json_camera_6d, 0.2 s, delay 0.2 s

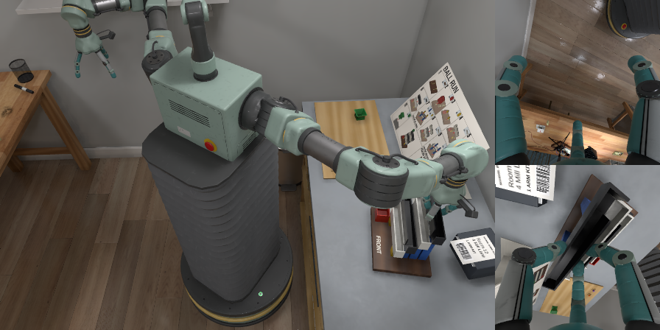R 529 129 1119, 6 62 79, -99 -7 13, 27, tips 0 -26 147, 16 12 147, -15 11 147. L -577 -376 1529, 7 64 76, 81 41 -42, 142, tips 0 82 147, 71 -41 147, -71 -41 147. Base. Camera 1170, -7 -64 -77
{"right": {"position": [0.529, 0.129, 1.119], "rotation": [-0.135, 0.784, -0.606, -0.989, -0.072, 0.128], "gripper": 0.027, "thumb": [0.000, -0.026, 0.147], "index": [0.016, 0.012, 0.147], "middle": [-0.015, 0.011, 0.147]}, "left": {"position": [-0.577, -0.376, 1.529], "rotation": [0.583, -0.648, 0.491, 0.810, 0.411, -0.418], "gripper": 0.142, "thumb": [0.000, 0.082, 0.147], "index": [0.071, -0.041, 0.147], "middle": [-0.071, -0.041, 0.147]}, "base": [0.000, 0.000, 0.000]}

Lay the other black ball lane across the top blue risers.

{"right": {"position": [0.527, 0.131, 1.121], "rotation": [-0.135, 0.784, -0.606, -0.988, -0.057, 0.146], "gripper": 0.012, "thumb": [0.000, -0.014, 0.143], "index": [0.012, 0.006, 0.145], "middle": [-0.012, 0.002, 0.144]}, "left": {"position": [-0.577, -0.376, 1.529], "rotation": [0.582, -0.648, 0.490, 0.810, 0.411, -0.418], "gripper": 0.142, "thumb": [0.000, 0.082, 0.147], "index": [0.071, -0.041, 0.147], "middle": [-0.071, -0.041, 0.147]}, "base": [0.000, 0.000, 0.000]}
